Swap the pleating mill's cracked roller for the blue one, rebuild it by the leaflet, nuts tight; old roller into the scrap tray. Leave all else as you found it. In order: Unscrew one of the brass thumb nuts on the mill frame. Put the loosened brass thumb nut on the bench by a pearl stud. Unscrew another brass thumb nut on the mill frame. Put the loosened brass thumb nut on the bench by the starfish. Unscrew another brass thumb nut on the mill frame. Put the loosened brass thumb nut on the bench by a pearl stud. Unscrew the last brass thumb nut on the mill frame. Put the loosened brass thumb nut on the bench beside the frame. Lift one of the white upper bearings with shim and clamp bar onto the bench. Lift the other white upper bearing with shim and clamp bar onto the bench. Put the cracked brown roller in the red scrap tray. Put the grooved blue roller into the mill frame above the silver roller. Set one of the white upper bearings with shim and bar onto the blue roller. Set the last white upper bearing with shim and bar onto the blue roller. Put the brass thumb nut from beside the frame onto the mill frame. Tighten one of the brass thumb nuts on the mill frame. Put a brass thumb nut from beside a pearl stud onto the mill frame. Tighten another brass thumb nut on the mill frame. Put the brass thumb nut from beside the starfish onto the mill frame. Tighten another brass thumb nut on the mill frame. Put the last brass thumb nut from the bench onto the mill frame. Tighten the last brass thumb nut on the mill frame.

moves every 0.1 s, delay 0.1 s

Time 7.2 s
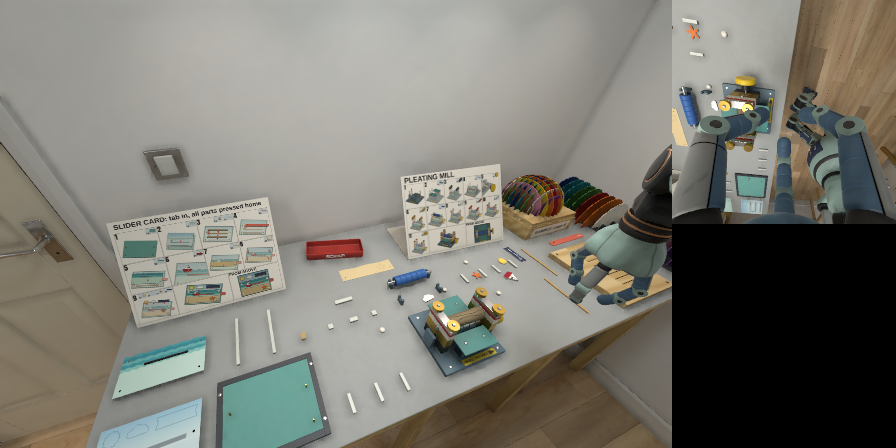C537 R622600330500600500495500400039t500472647i524514647m476514647e569517264

B526531488
B524529489
B522527490
B520524491
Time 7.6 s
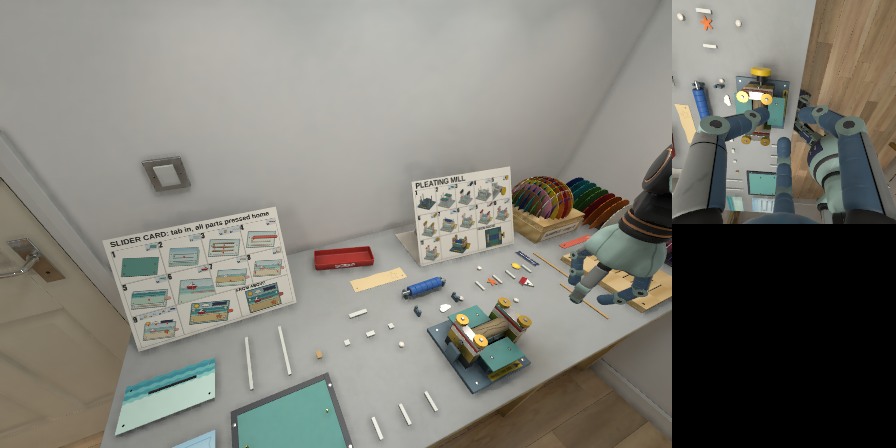C537 R622600330500600500495500400039t500472647i524514647m476514647e569517264

B517521492
B515518493
B513516494
B510513495
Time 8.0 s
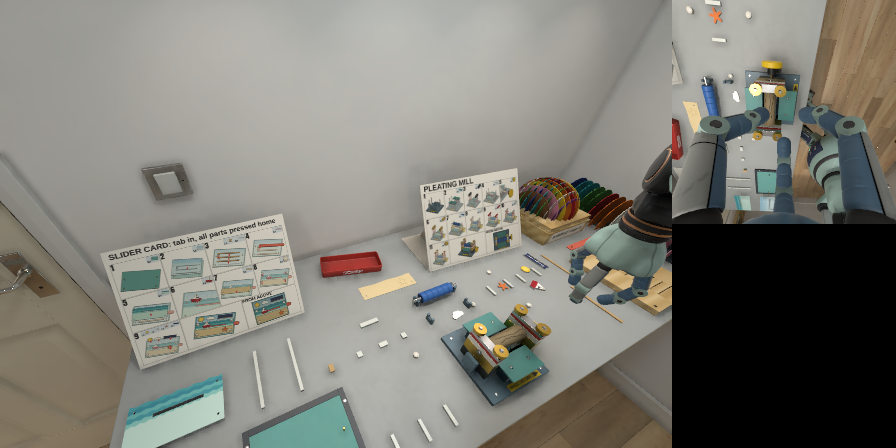C537 R622600330500600500495500400039t500472647i524514647m476514647e567517265

B507509497
B504505498
hold
hold
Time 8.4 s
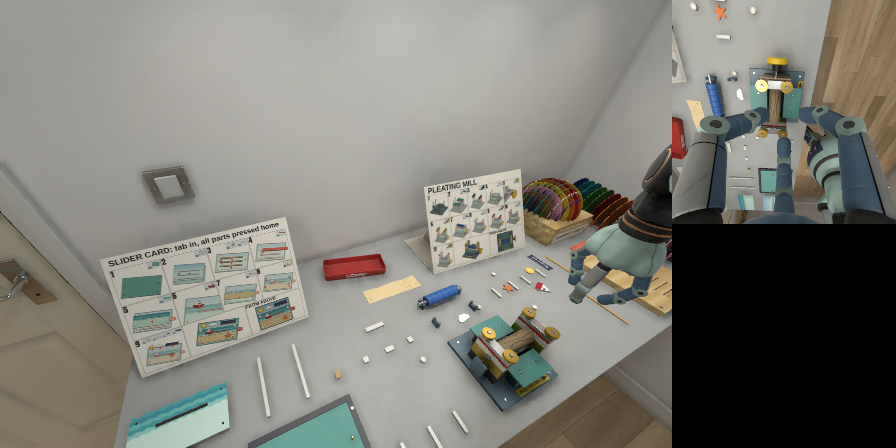C537 R622600330500600500495500400039t500472647i524514647m476514647e567517265

hold
hold
hold
R503505499500501500500
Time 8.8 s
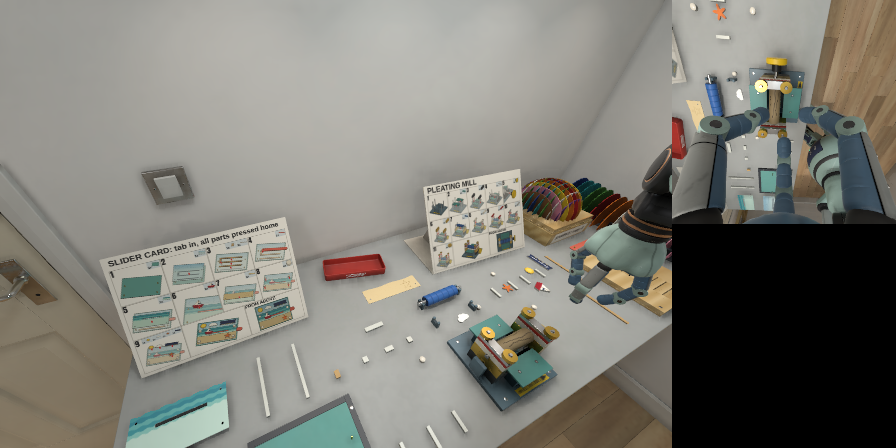C537 R622600330500600500495500400039t500472647i524514647m476514647e567517265

R505511497500502500500
R506522497500505500500
R505531498500508500500
R503535499500509500500
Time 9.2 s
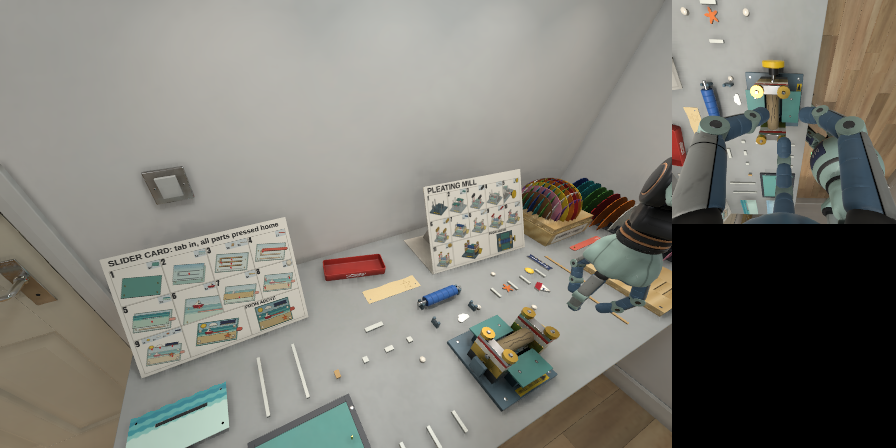C537 R624607329500600500490500401039t500472647i524514647m476514647e568518267

R501534500500508500500
R500527500500506500500
R500518500
R500508500
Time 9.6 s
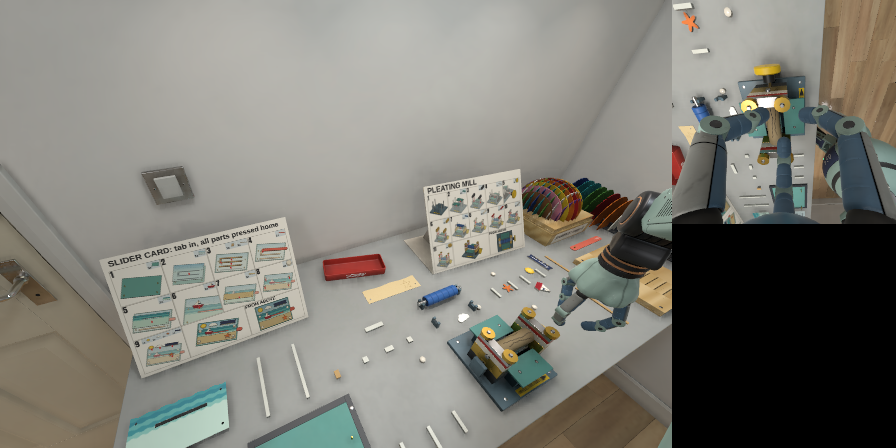C537 R624620328500600500479500402039t500472647i524514647m476514647e571520270

hold
hold
R500506500
R500512500
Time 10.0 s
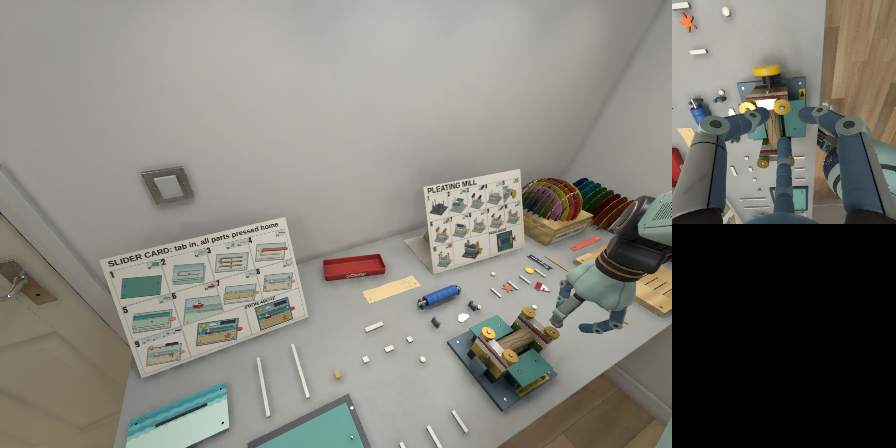C537 R624622329500600500479500402039t500472647i524514647m476514647e572520271

R499516501
R499517502
R499518501
R499517501
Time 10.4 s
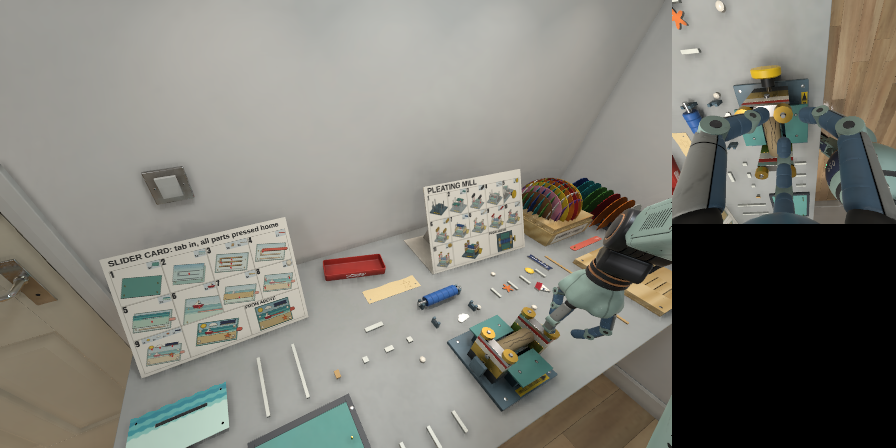C537 R624630329500600500479500402039t500472647i524514647m476514647e574522274

R499515501
R499513501
R500508500
R500503500
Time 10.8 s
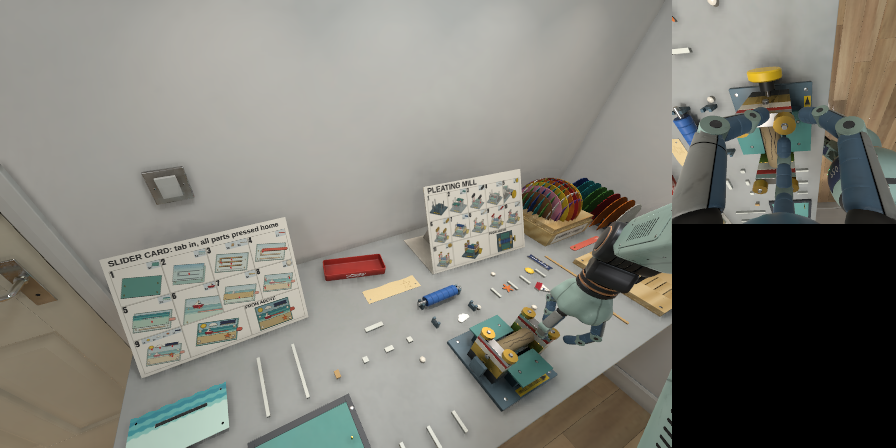C537 R624635329500600500479500402039t500472647i524514647m476514647e575524276

hold
hold
Rt500512500i490494500m510494500
Rt500505499i494496498m506496498
Rt500503500i497498500m503498500
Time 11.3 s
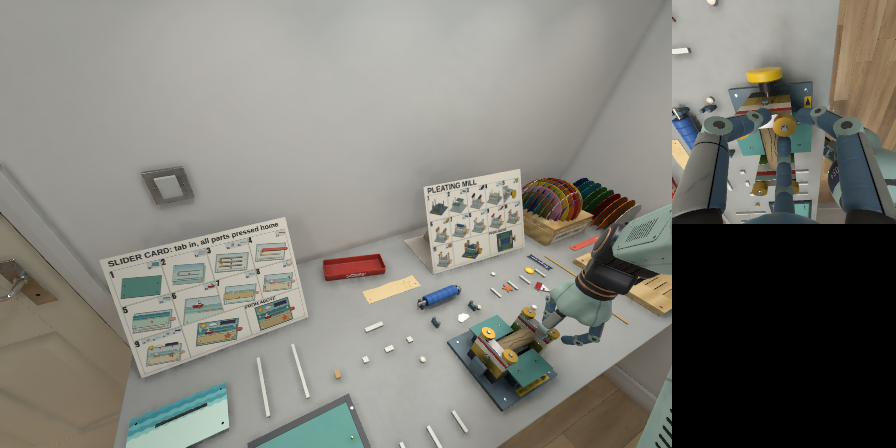C537 R624635329500600500479500402026t500480647i518511647m481511647e575524276

Rt500504500i496498500m501500500
R500501500t500505499i494497498m506497498
Rt500512495i485492492m516491492
Rt500515492i481489488m521488488
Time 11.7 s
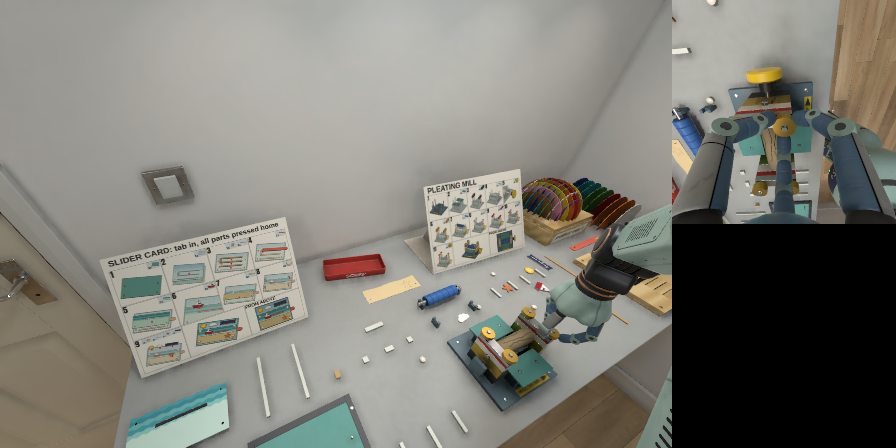C537 R624635329500600500479500402023t500481646i517510646m482510646e575524276

Rm519489489
hold
Rm518491490
R500499500500496500500
R500499500500489500500i482489489
R500499500500483500500
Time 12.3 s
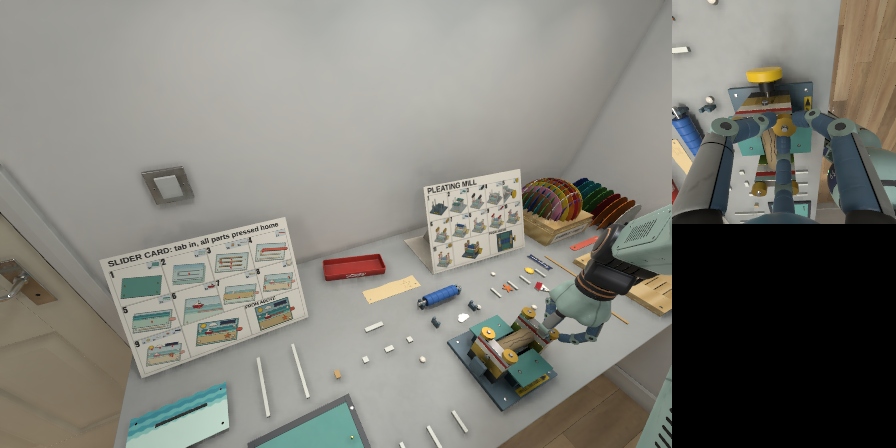C537 R624636329500600500484500401021t500482646i516510646m483508646e575524276

R500499500500481500500t500514493i482487489m521491489
R500499500500482500500t500516492i480485487m524492487
R500499500500483500500i481483487
R500499500500484499500i483482487m526495487
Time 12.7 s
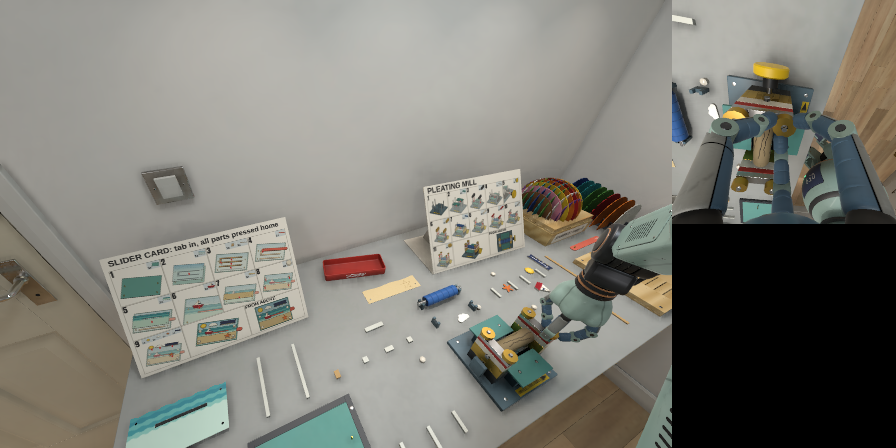C537 R624636329500600500507500400021t500483645i514512645m481506645e575524276

R500499500500485499500i484481487
R500499500500486500500i485479487m527497486
R500500500500487500500
R499500500500488500500i487477487
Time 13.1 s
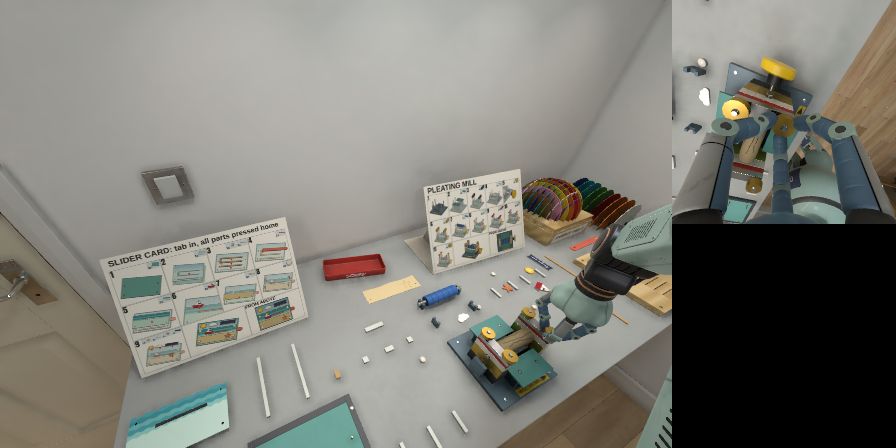C537 R624636329500600500529500404021t500482646i512514645m482506645e575524276

R499499500500489500500
R500499500500490500500i488476487m525495487
R500500500500490500500
R500500500500492500500
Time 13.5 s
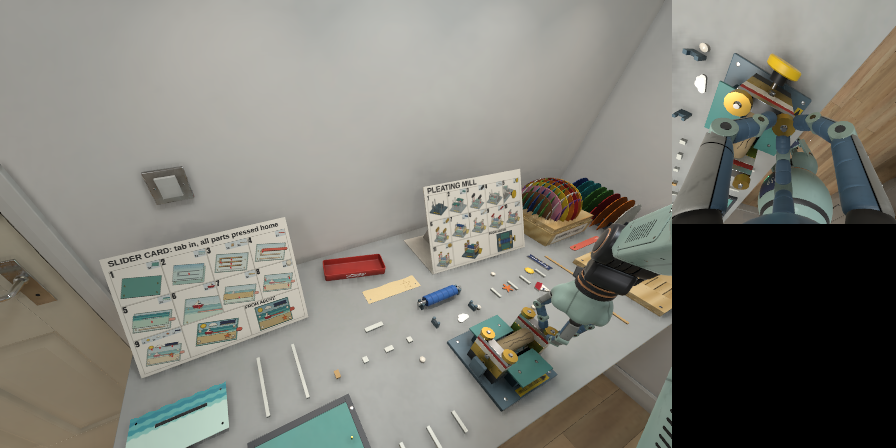C537 R624636329500600500544500410020t500482646i513513645m484509645e575524276

hold
Rt500517491i482481486m518490489
Ri480483486m515488490
Rm514487490
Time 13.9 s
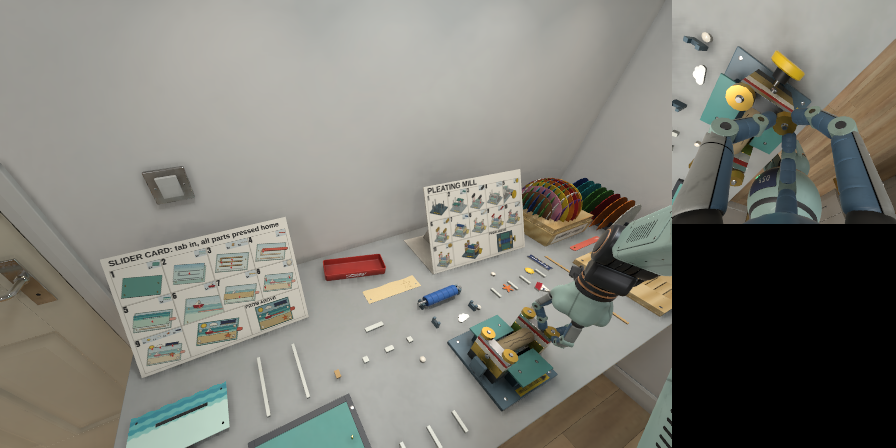C537 R623636329500600500550500413020t500482646i519507646m490513644e575524276

R502499502500494500500t500514493i483486489m510488493
R502499502500483499500t500512494i486487491m507489495
R501500502500469499500t500511495i488488493m506491496
R501500502500455500500t500510495i490488493m506492496
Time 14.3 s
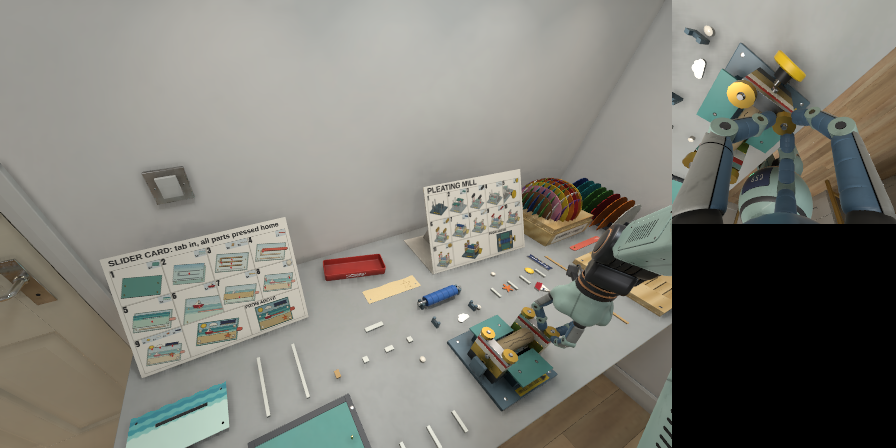C537 R624635329500600500559500420021t500481646i518508646m488511645e575524276

R501500502500447500500t500509496i491489494m505493497
R500500502500445499500m504493497
R499500502500443499500t500509496i492490495m504494497
R499500502500444500500m504494497
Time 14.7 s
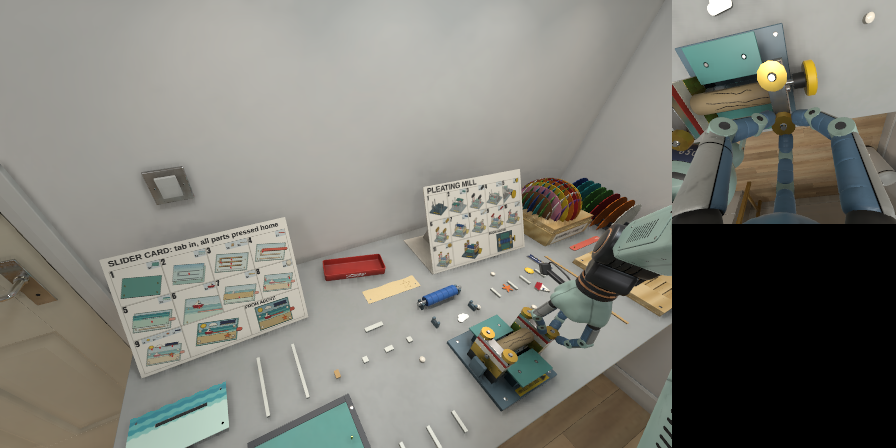C537 R624635329500600500598500480021t500481646i517508646m486511645e575524276

R499500501500445500500t500508496i492490495m504494497
R499500501500444500500i493490495m504494497
R499500500499444500500
R499500500499444500500m504495498
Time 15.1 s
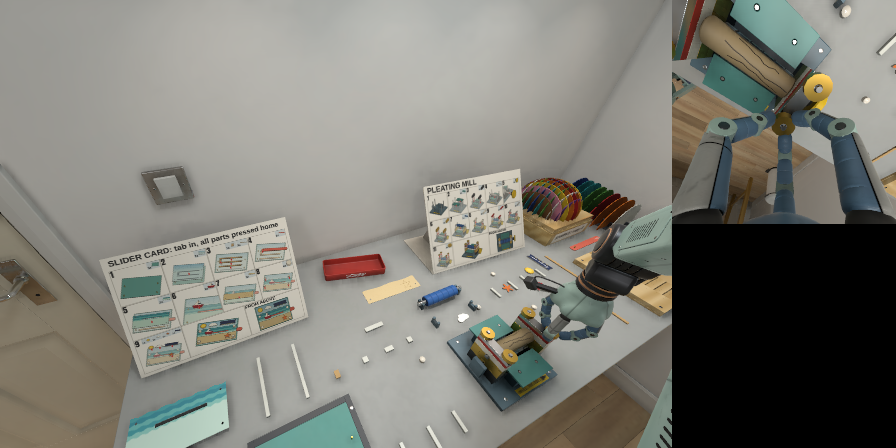C537 R624635329500600500574500567022t500480646i516509646m485510645e575524276

R499500500500445500500i494491496m503495498
R499500499500444500500
R499500499500445499500
R499500499500444499500
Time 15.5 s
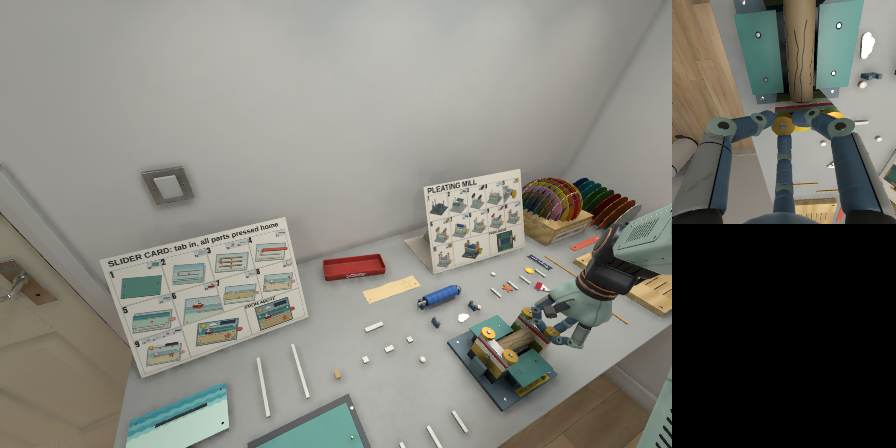C537 R624635329500600500511500599022t500480646i516509646m485510645e575524276

R500500499499445500500
R500500499499445500500
R500500499500445500500t501510496m503494498
R500500499500445500500t501509497
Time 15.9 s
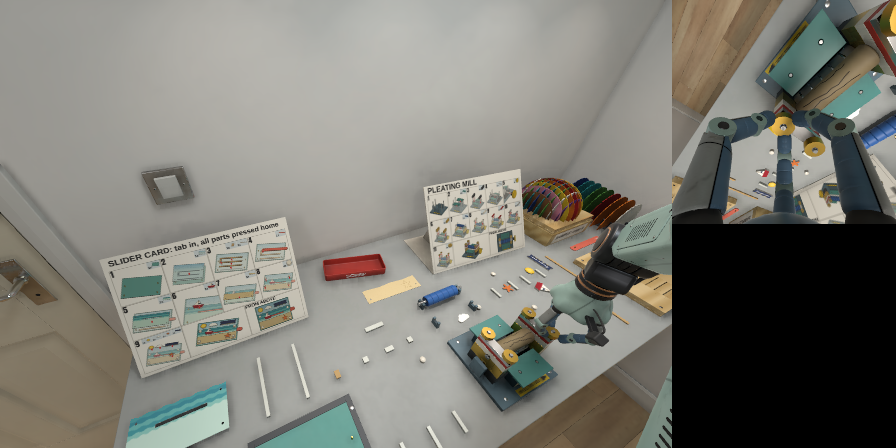C537 R624635329500600500434500575022t500480646i516509646m485510645e575524276

R501500499500444499500
R501501500500445499500
R501501500499444499500
R501500500499445499500
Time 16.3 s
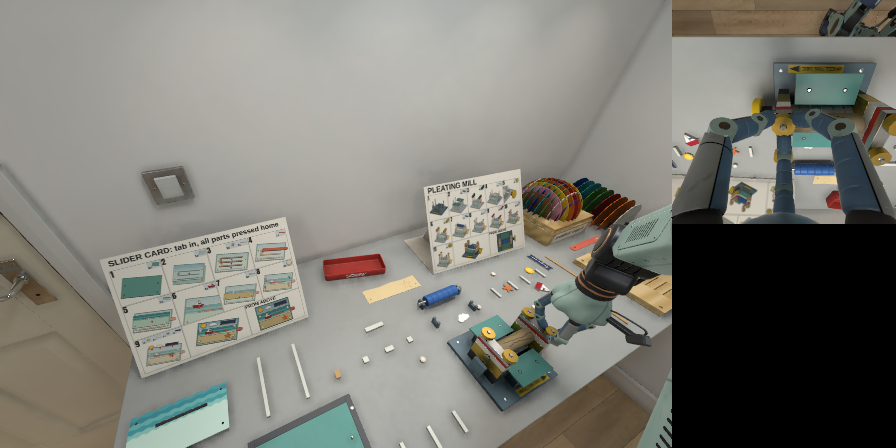C537 R624635329500600500400500492022t500481646i516510646m484509646e575524276

R501501500500457500500
R501501500500479500500
hold
hold
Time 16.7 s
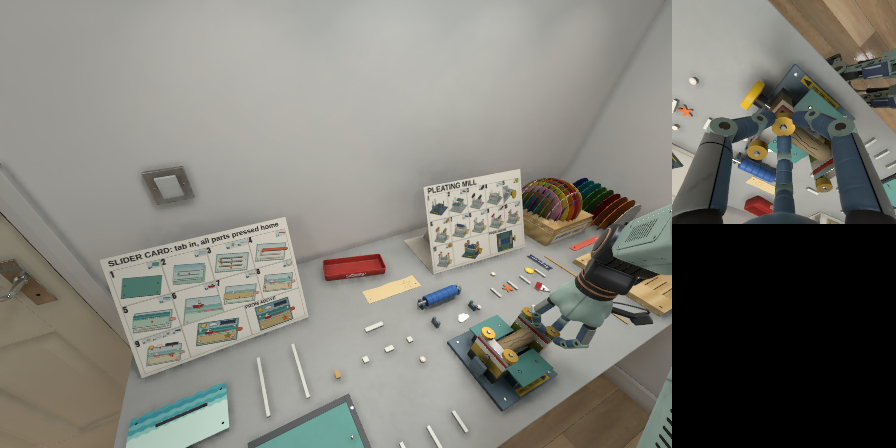C537 R624635329500600500416500445022t500480646i516510646m484509646e575524276

R501500501500501500500t500506497i495493497m502496499
R501500501500503500500t500502499i498498499m501498500
R501500501500506500500t500499500i501500500m499500500
R501500500500511500500t500497500i503501500m497501500
